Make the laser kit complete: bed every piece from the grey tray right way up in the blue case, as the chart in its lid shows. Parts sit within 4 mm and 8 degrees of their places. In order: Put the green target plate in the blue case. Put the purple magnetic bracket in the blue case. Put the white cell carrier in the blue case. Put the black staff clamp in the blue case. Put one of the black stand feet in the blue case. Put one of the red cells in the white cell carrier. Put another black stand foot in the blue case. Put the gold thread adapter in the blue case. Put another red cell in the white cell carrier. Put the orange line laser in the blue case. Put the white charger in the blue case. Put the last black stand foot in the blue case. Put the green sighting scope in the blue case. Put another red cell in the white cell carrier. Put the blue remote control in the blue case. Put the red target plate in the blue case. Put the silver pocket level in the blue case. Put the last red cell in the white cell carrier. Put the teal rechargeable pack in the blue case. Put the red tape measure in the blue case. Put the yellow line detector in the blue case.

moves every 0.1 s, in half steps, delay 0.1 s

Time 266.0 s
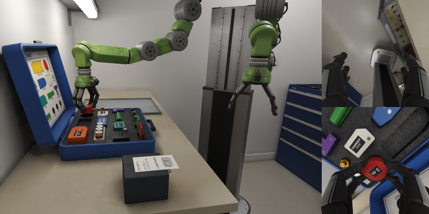C515 R415566505501600501446501416039t519473646i518528646m482530646r482471646e485501538 L586547443500600500407500537126t518574647i518426647m482426647r482574647e619511508

R502498501
hold
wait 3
R503496503
hold
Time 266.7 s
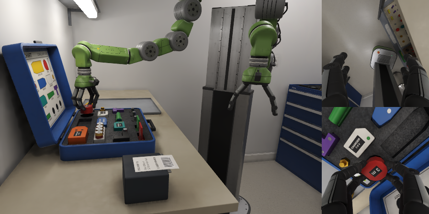C515 R415566505500600500446500416039t519473646i518528646m482530646r482471646e485501538 L586547443500600500407500537126t518574647i518426647m482426647r482574647e619511508

hold
hold
R503502503500496500500
R502506505500494500500
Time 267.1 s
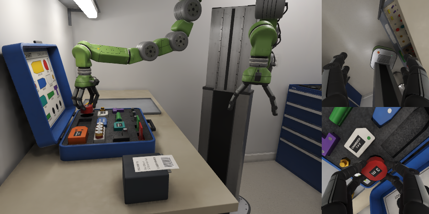C515 R415567505500600500447500415039t519473646i518528646m482530646r482471646e485501538 L586547443500600500407500537126t518574647i518426647m482426647r482574647e619511508

R502506505
R501504503
R502502501
R504502501
